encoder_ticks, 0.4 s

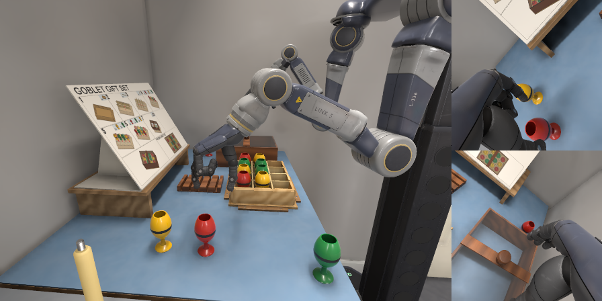R joints 28 12 -5 132 15 -108 -13, 384 -276 253, 0 0 -100, 100 0 0, 96, tips 15 -12 123, 21 106 124, 4 106 125, -13 107 122, -28 104 102. L joints 8 15 3 100 3 -77 -19, 511 278 145, 1 14 -99, -100 8 0, 40, tips 15 -9 124, 15 -84 126, 6 -44 74, -10 -40 66, -21 -39 60. Torso joints 684. Base. Camera 440 719 364, 9 -95 -30, -100 -9 -1
2370,2189,1986,3546,2221,814,1897,96,15,-12,123,21,106,124,4,106,125,-13,107,122,-28,104,102,2144,2216,2087,3186,2083,1171,1830,40,15,-9,124,15,-84,126,6,-44,74,-10,-40,66,-21,-39,60,684,0,0,2048

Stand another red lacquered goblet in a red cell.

2370,2189,1987,3547,2222,813,1897,96,15,-12,123,21,106,124,4,106,125,-13,107,122,-28,104,102,2178,2232,2113,3102,2078,1243,1819,40,15,-8,124,15,-85,126,6,-44,75,-10,-40,65,-21,-39,59,684,0,0,2048
